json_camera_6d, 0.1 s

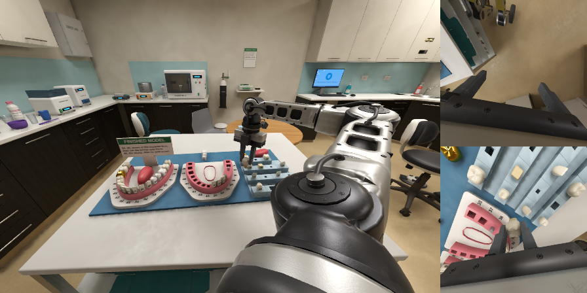R 105 53 587, -6 92 38, 81 27 -52, 28. L -443 119 -125, 0 88 47, -53 40 -75, 110. Base. Head -58 28. Camera 1287, 0 -88 -47
{"right": {"position": [0.105, 0.053, 0.587], "rotation": [0.581, -0.282, 0.763, 0.812, 0.266, -0.519], "gripper": 0.028}, "left": {"position": [-0.443, 0.119, -0.125], "rotation": [0.849, 0.248, -0.465, -0.528, 0.398, -0.751], "gripper": 0.110}, "base": [0.000, 0.000, 0.000], "head": [-1.014, 0.488]}

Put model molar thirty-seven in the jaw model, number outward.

{"right": {"position": [0.062, 0.038, 0.617], "rotation": [0.227, -0.347, 0.910, 0.974, 0.103, -0.204], "gripper": 0.000}, "left": {"position": [-0.444, 0.119, -0.125], "rotation": [0.850, 0.248, -0.465, -0.527, 0.398, -0.751], "gripper": 0.110}, "base": [0.000, 0.000, 0.000], "head": [-1.013, 0.488]}
